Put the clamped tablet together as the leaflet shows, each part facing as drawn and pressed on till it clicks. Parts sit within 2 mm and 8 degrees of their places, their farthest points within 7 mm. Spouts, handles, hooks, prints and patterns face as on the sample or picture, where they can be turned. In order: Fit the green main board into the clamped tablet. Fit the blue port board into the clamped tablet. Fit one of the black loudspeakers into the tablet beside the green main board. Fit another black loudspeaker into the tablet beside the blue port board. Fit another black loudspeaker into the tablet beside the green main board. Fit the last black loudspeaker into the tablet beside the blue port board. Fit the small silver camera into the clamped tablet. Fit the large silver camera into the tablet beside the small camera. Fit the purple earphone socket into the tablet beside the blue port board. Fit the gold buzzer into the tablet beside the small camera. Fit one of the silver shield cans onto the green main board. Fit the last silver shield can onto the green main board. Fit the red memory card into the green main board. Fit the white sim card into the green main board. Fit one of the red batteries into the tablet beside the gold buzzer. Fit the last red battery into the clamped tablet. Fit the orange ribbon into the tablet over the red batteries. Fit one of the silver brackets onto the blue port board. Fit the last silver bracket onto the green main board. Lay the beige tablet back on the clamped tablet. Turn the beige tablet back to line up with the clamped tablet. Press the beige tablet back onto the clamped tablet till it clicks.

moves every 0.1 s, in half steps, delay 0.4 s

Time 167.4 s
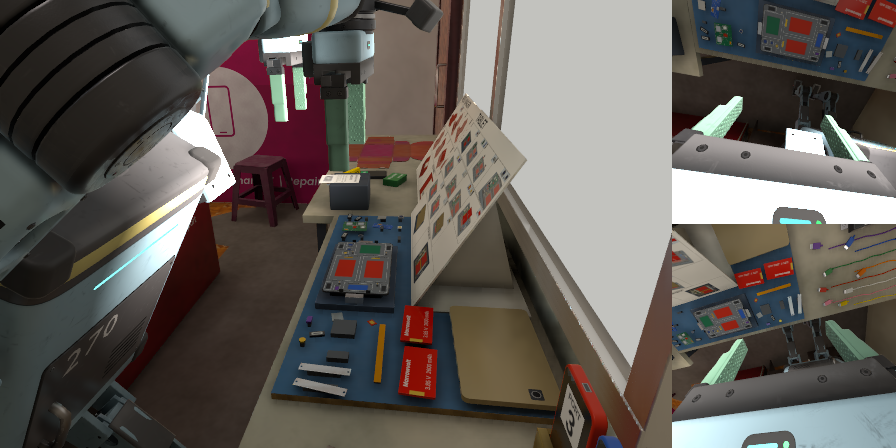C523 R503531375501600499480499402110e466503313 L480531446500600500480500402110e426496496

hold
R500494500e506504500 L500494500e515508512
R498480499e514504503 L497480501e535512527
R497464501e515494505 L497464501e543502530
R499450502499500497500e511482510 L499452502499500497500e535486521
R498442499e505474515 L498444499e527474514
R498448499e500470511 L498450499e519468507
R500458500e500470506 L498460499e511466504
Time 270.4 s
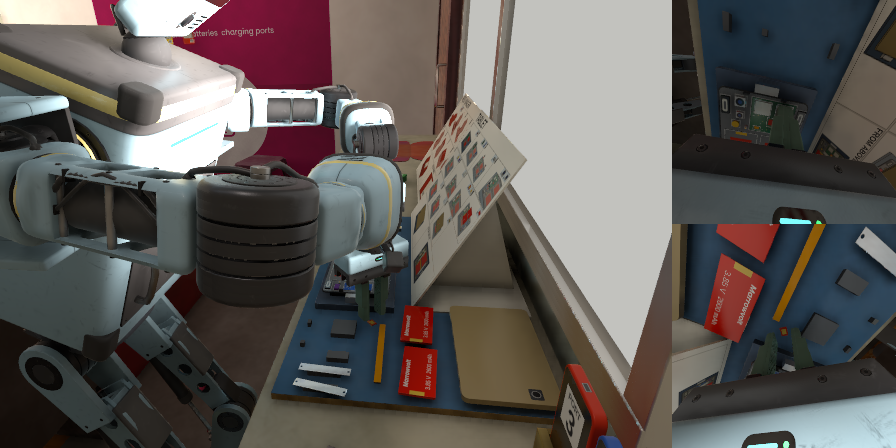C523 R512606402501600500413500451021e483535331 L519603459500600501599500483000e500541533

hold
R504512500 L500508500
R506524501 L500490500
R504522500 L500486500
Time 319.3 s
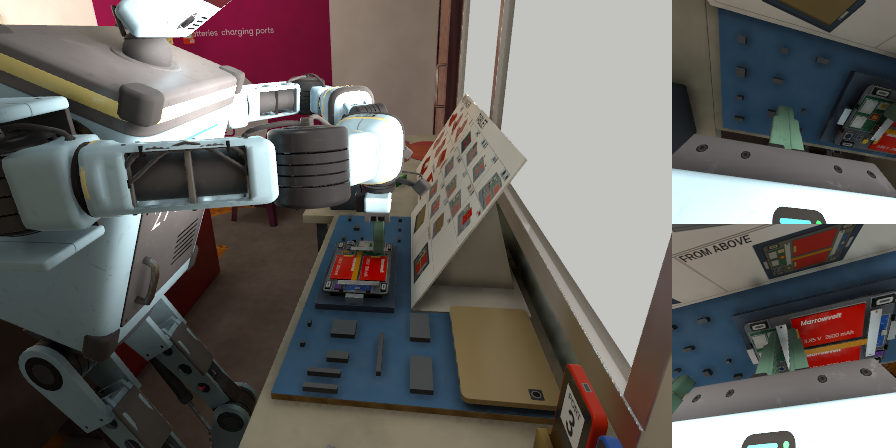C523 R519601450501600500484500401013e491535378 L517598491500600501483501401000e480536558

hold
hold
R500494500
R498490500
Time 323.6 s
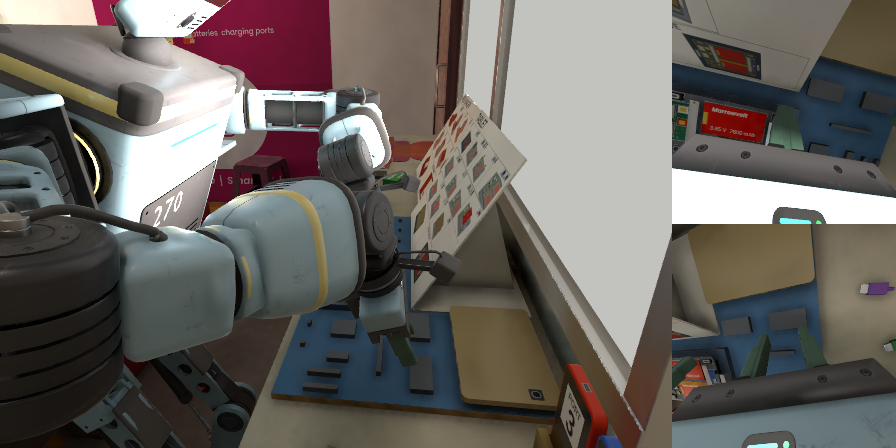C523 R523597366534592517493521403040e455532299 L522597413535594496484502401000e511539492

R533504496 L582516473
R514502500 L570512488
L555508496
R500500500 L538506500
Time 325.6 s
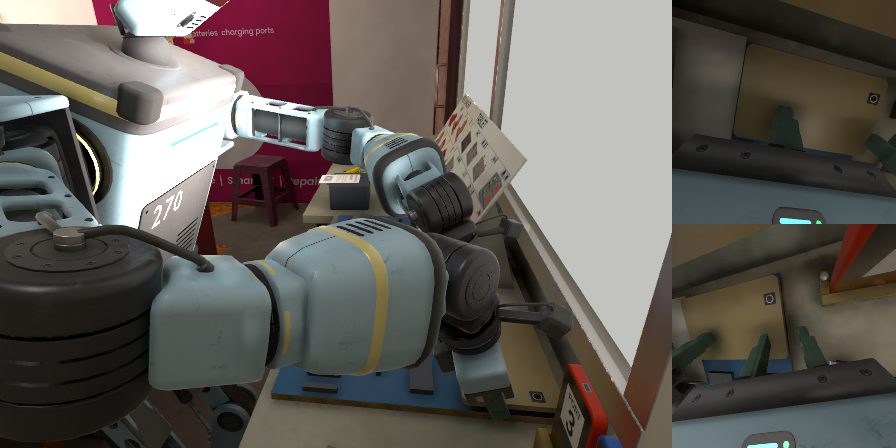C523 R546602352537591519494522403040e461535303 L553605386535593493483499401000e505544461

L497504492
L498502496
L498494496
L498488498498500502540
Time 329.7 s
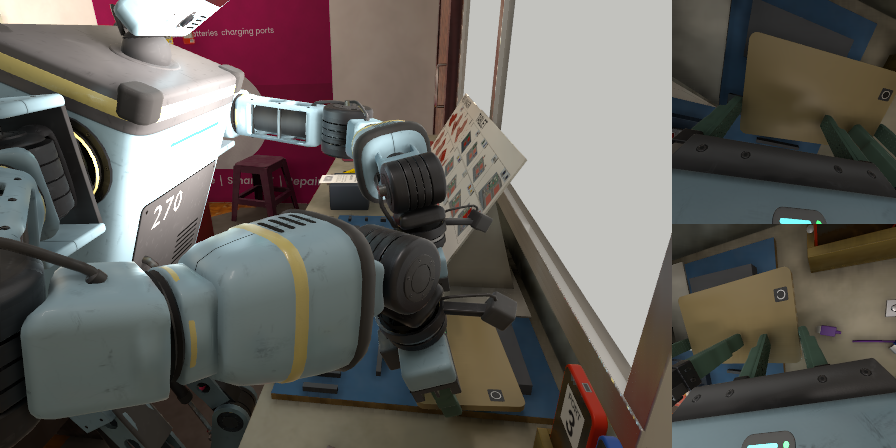C523 R529597350535591521502522403041e448533295 L531598382519598494492496400110e505541460

R463494562502468500500 L431496545500470502500
R470496567504468500500e525494513 L438498549500470502500
R476498572504468500500 L446498552498470500500
R483498579502468500500 L454500555498470500500
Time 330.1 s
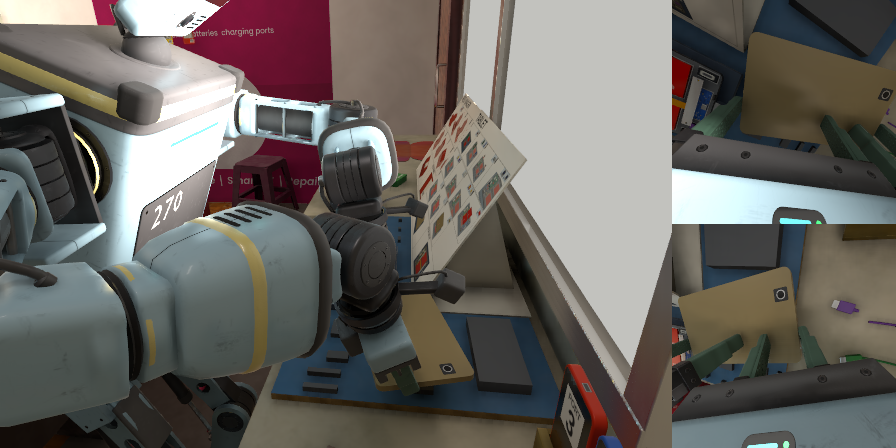C523 R517596358530591528521522405041e443532292 L513596390519598498512495401110e507542468

R489500583502466500500 L461500558500470502500
R494502588504466500500 L469500561500470502500e508500541
R500502591504468502500 L475502564500472500500e509480545
R504502593502470502500 L483502566498472500500e506482551
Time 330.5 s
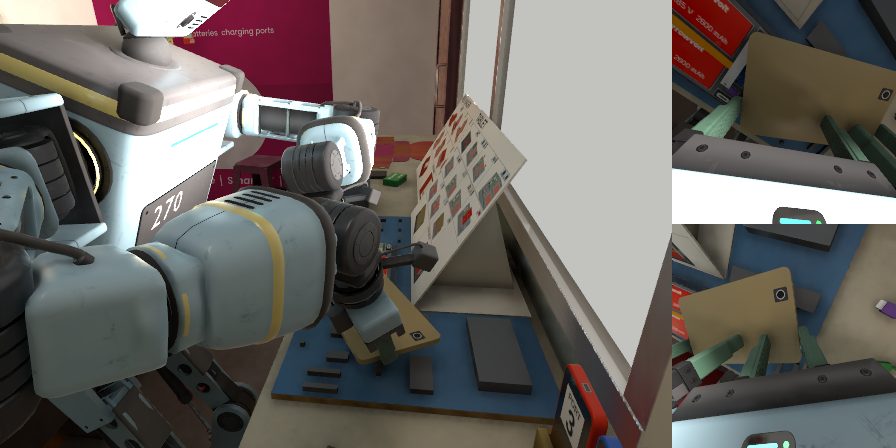C523 R512595371523591534542522412041e448532294 L500596401520598502534495406110e509544474

R509502596502470500500 L490504569498472500500
R513506600502472500500 L498508572500474500500
R517508599502474500500e566508576 L504508573500476500500
R518508591504478500500e556506573 L509508565500480500500
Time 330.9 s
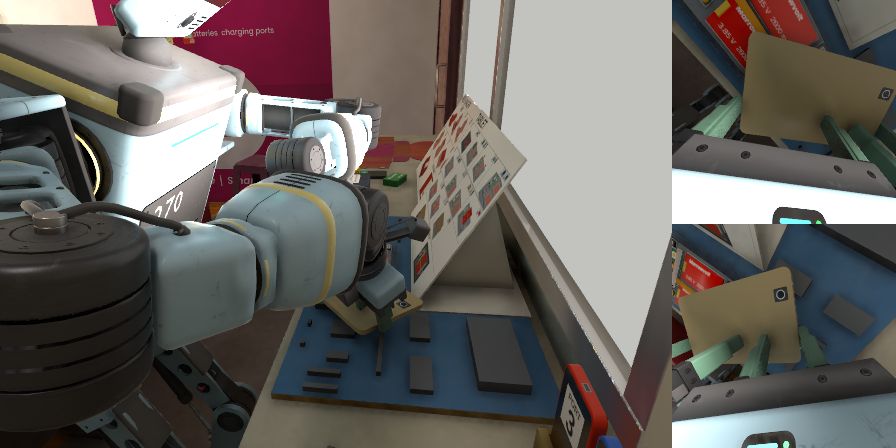C523 R512596389514591538561522424041e460532302 L493596416519598506554495416110e511543483

R516508576504482502500 L512508556500484500500
R510506553502488502500 L510506539498490500500
R504504535502494500500 L509504523
R500502518 L507502509500498498500
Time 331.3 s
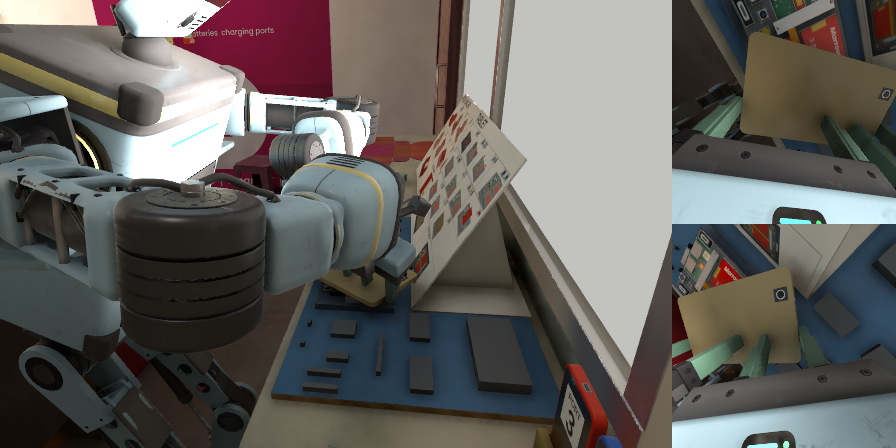C523 R516597409507592540575521437041e474533317 L493598431517598509569495428110e511544497

R497500510 L504500500
hold
R495498506502498502500
hold
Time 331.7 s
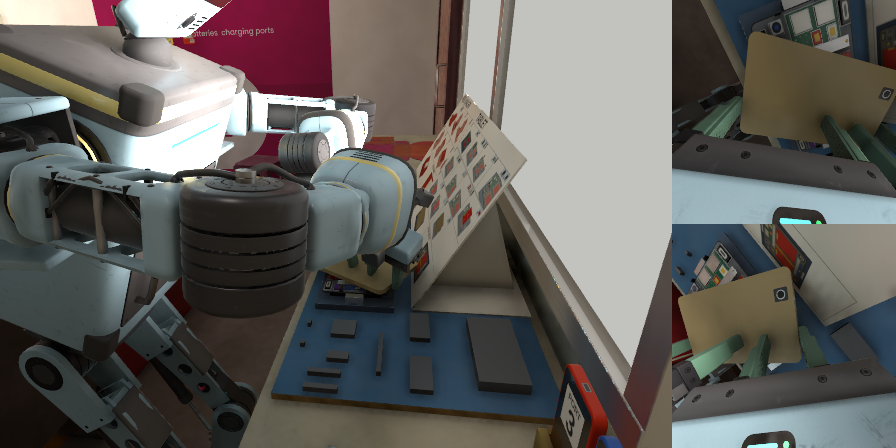C523 R519599418504591540578522442041e481535327 L494599439516598510573495432110e510545507

hold
R495504506500498502500 L504504498498500500500
R495506506 L504508498496500502500
R496506504500498502500 L504508498
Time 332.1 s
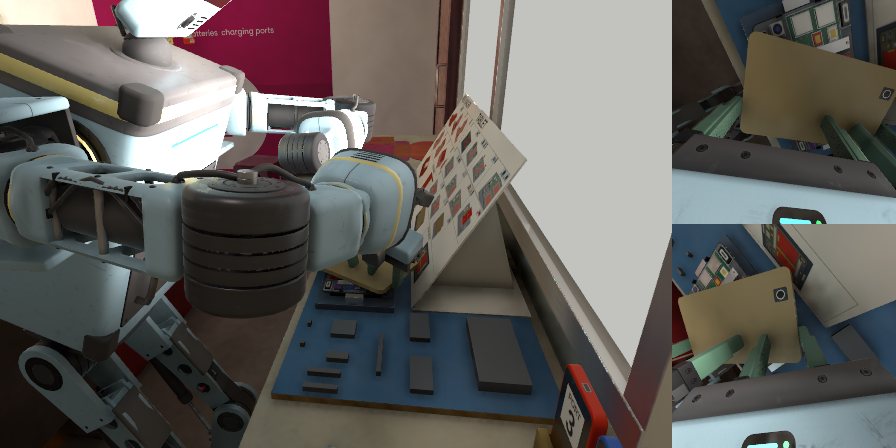C523 R519599418504591540579522442041e481535328 L494599439516598510574495433110e510545507

R494504503
R494502503 L502502496
hold
hold
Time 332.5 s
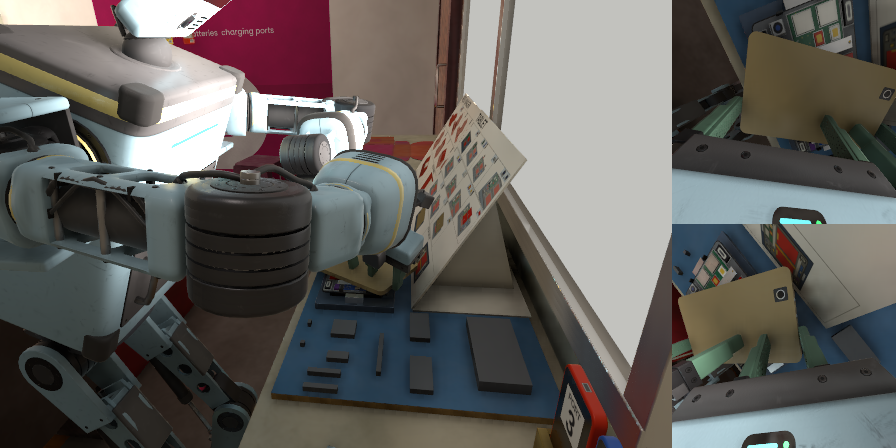C523 R519600418504592540579522442041e482535328 L494600439515598509574495433110e509545508

hold
R498498502 L500500500
R502496498500500502500 L498498504
R504486496488500503500 L495486506498500504500
R504478496477502504500 L496476504495502509500
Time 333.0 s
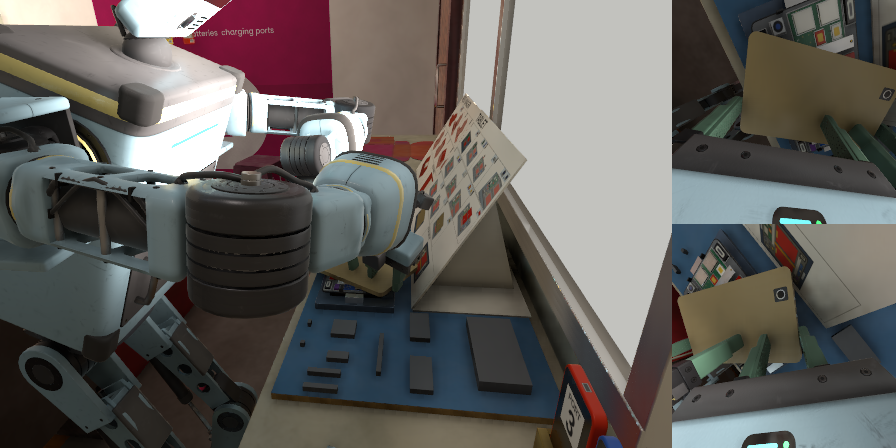C523 R519600418504592539579521442041e482536328 L494601439515598509574495433110e509546508

R501482494483516506500 L500482504495506508500
R497492488493536511484 L503494506498512504460
R493496475498562516500 L507498509500520504460
R489496469500582522500e487480476 L511498511499528506460
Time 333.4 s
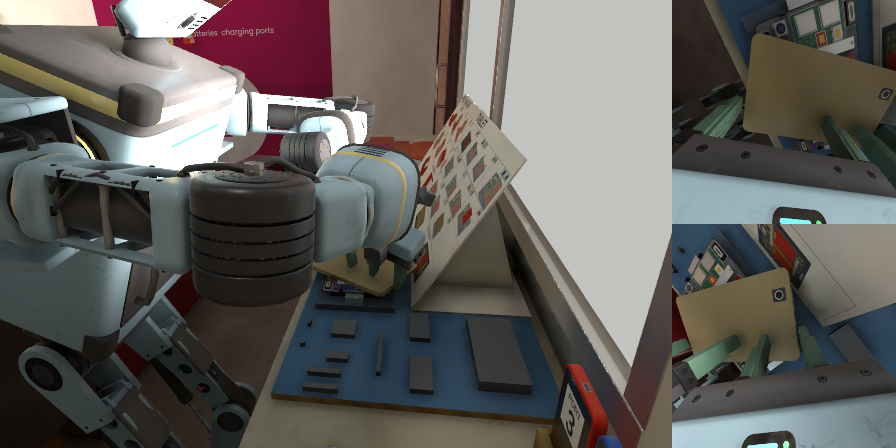C523 R519599418503593536579520442040e483534330 L493599440514599508574495433110e509545509

R485496468501592524500e483478472 L513498513497532508460
R483494470501594524500e483482472 L513498513497532506460
R479496470503596525500e481486470 L513500513497532506460
R477494471504596523500 L515498512497532506465
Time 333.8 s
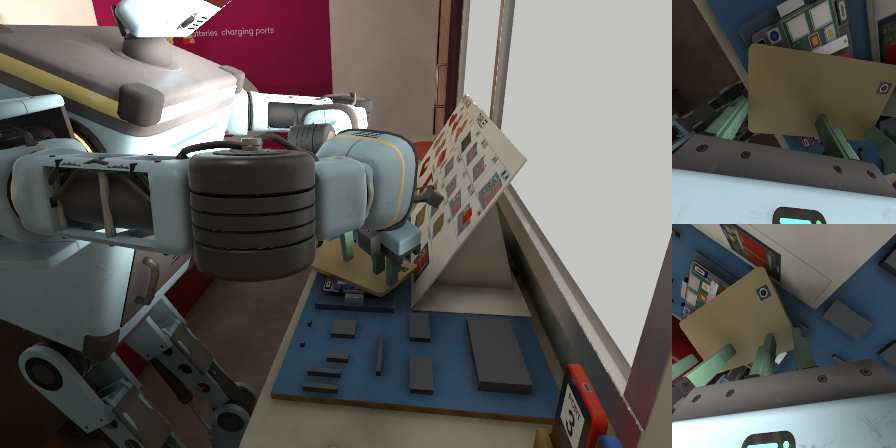C523 R518596414504596527551522417024e483530331 L494597442509599505566497425086e508544514

R473494475504596523500 L517498510495532506500
R468498478504596523500 L515500510495532506500
R468498484504596523500e486486482 L515500510496532504500
R467498490506596523500e489484489 L517500508496532504500
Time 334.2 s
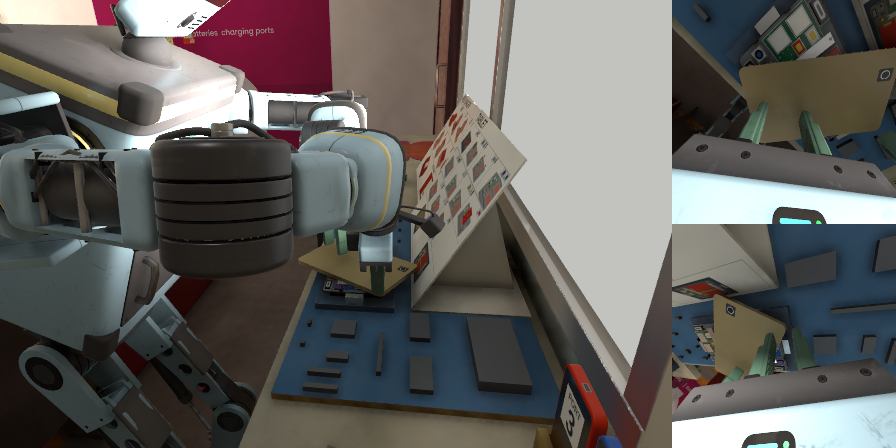C523 R514595407506596526480527406024e479526325 L497597445505600501545498411037e506543520

R466500498506594523500 L517500508496532504500
R465502506506592521500 L517500506496530504500
R470504515506590519500 L518500504496530504500e495494511
R473504521506592519500 L518502502494530503500e495494509
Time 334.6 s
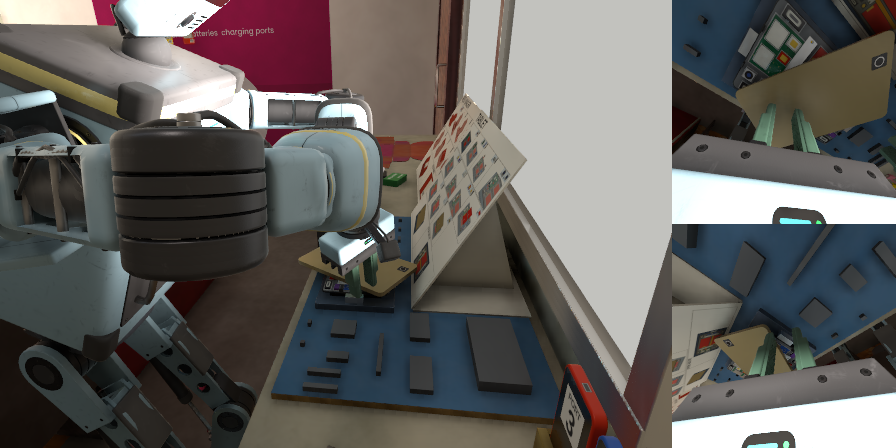C523 R508594403508597524419521445024e476523320 L501597446501600497522497403024e504543525

R479506528508594521500 L518502500494532503500
R482508532508596521500 L518504500494532501500
R490506535508596519500e522502535 L518502500494532501500
R494504536510596517500 L518502500494532501500
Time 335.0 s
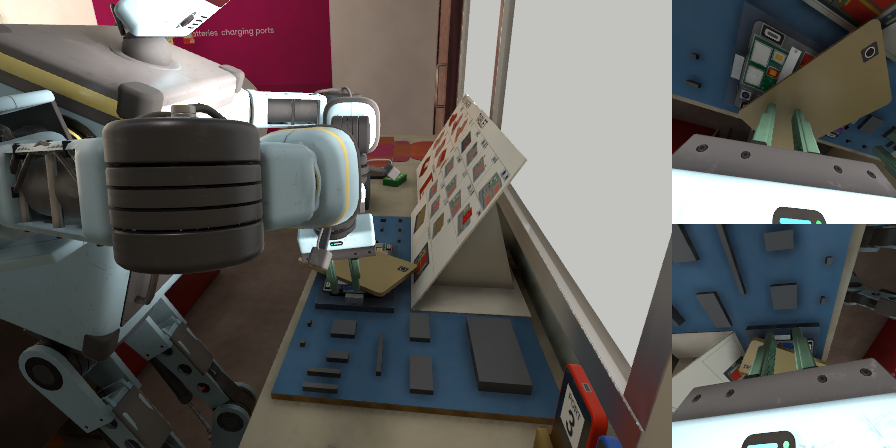C523 R501595405510597523401508511024e475522319 L504597448497600494499493400024e503543528

R496506536510596517500 L518504498492532501500
R498506536510596519500 L519504496492530501500
R504506537510596517500e520512536 L519504494492530501500
R504506537510598517500e520510538 L517504494492532501500
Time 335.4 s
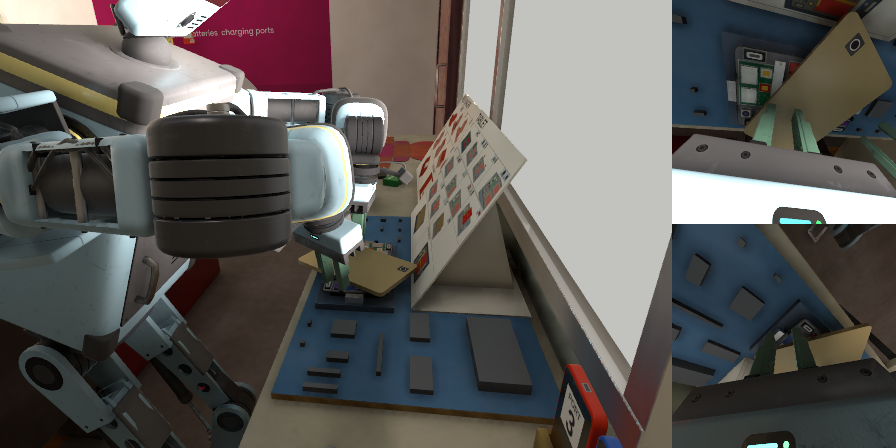C523 R497596412512597521432493573024e479522325 L508597448492599490475488404024e502543530

R504506533512598515500e516516534 L515504494490532501500
R505504529512594515500e513520528 L513504493490530501500
R506502521511574511500e508514521 L511502495492524499500
R503504512507548507500 L506502499496516500500
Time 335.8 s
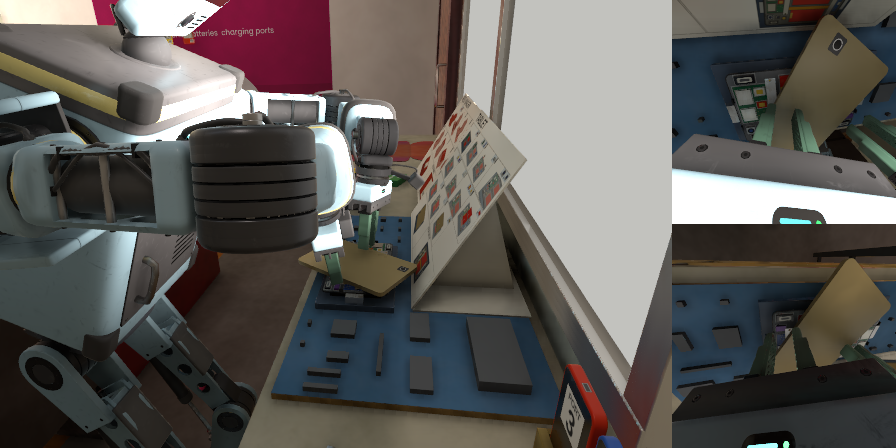C523 R497597420514597519499481598024e484525333 L512598447488598486453482413024e502544530

R501500506504524504500 L504500498498508500500
hold
R500500500500502500500
R500500500
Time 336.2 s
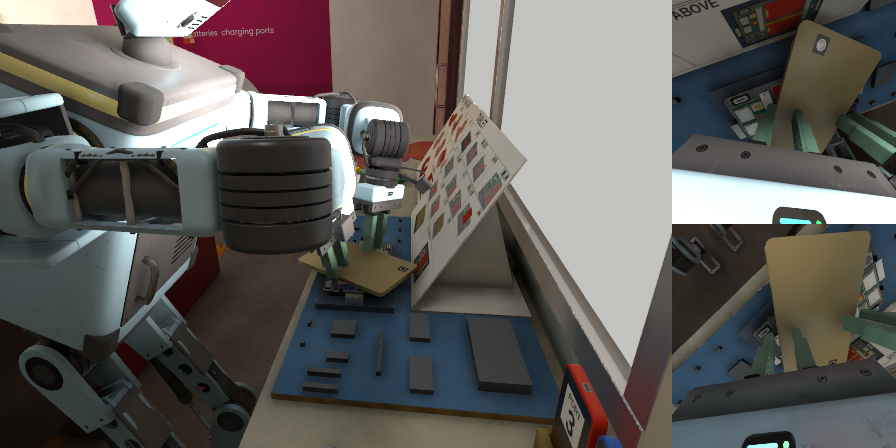C523 R498598426516597518558475578024e486529339 L515599446485597483437477426024e502546530

hold
R500500500
R500506502 L498506502
R500512504 L498512502
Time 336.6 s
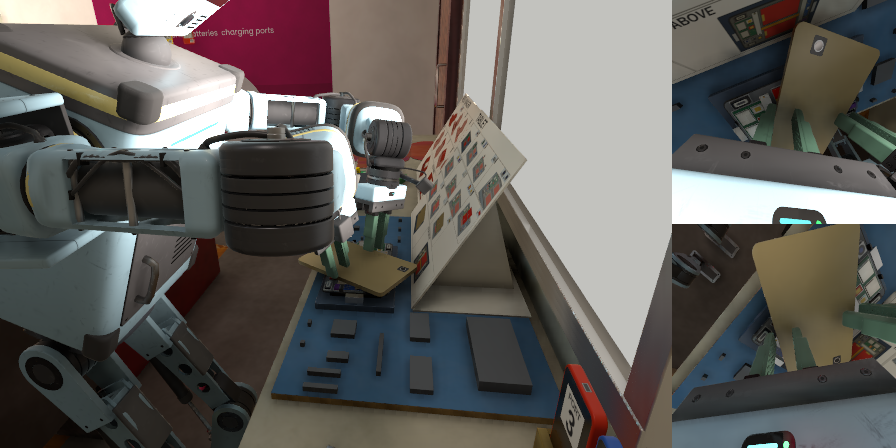C523 R498598426516597518563476573024e487530340 L515599445484597482435476427024e502546529

R500512504 L498512500
R502508502 L498508498
R504504502 L496504496
R506500505 L495502493
R504496504 L494496495
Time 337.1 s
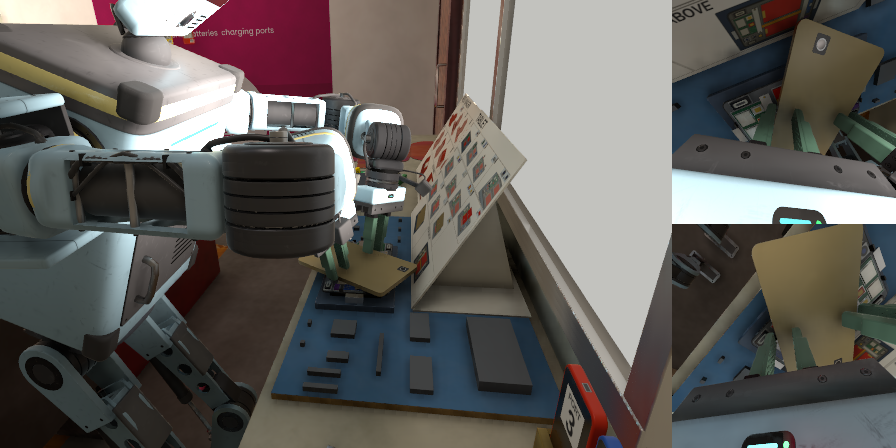C523 R498600427516597518563476574024e487531340 L515600446484597483436477427024e502546529

R504494504 L494494495
R506494505502496498500 L494494495500498500500
R508494503502490498500 L492496497500492500500
R510494499502480498500 L490496499498482502500
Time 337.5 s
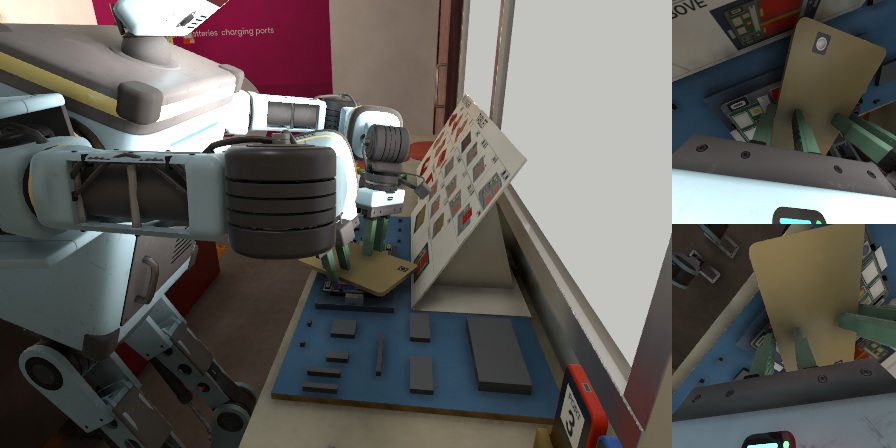C523 R499601427516597518564476574025e487531341 L514601445485597483436477427025e502547529

R514494498502470498500 L486496502498470502500
R517494496502462498500 L483496504498462502500
R519494496502456498500 L479496504498456502500
R522494498502452498500e498496496 L479494504498454502500
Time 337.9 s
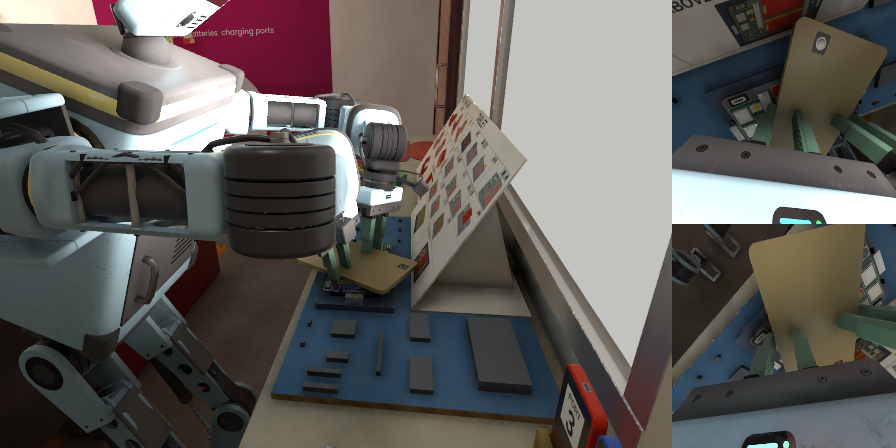C523 R499600427515597518559476577025e487531341 L514600445486598483439478424025e502546529

R522494500502452498500 L480494502498452502500e490496521
R522494504502452498500 L480496500498452500500e492494515
R521494506502452500500 L480496500498454500500
R521496508502452500500 L480496498496454502500
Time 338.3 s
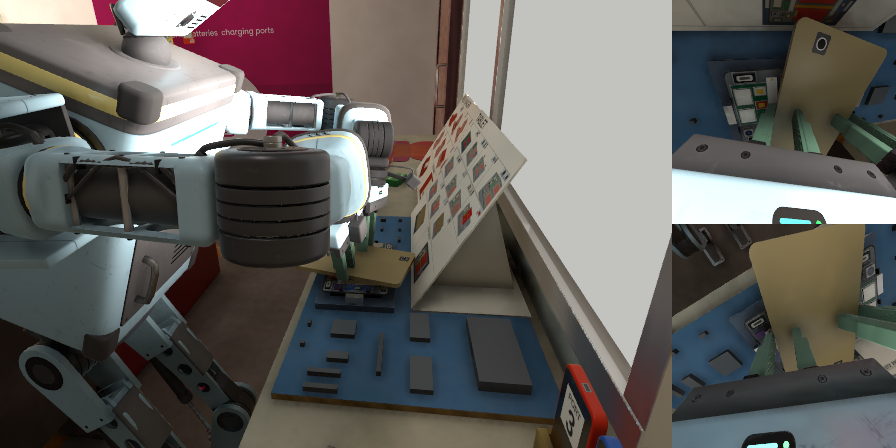C523 R502599425509597522535477591025e486531338 L511599447492598480464478409025e499546534

R523496511502452498500 L482496496496452500500
R521498512502452498500 L482498496498452500500
R519500514504452500500 L485500494498454500500
R518500516504452500500 L485500492498454500500
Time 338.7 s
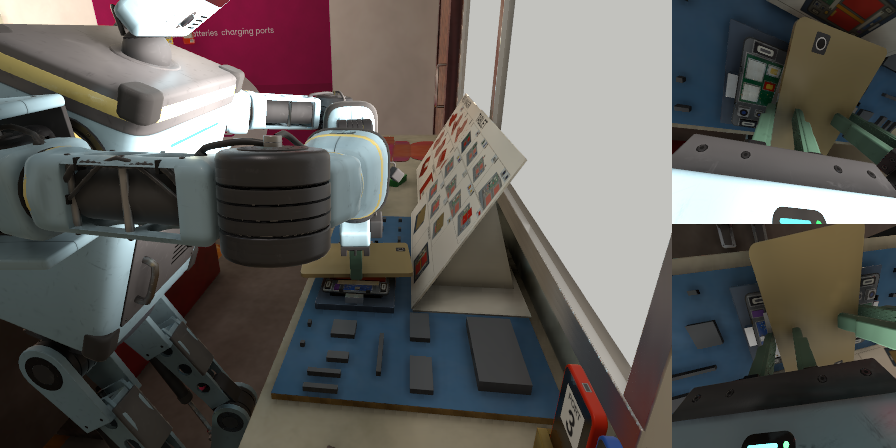C523 R507598424500597523501477597025e486531338 L507599449500598478498478402025e497546537

R518500518502452500500 L487500491498452500500
R516500520502452500500 L487502491498452500500
R514502522502452500500 L487502489498452500500
R514502522502452500500 L489502487498452500500e515504473
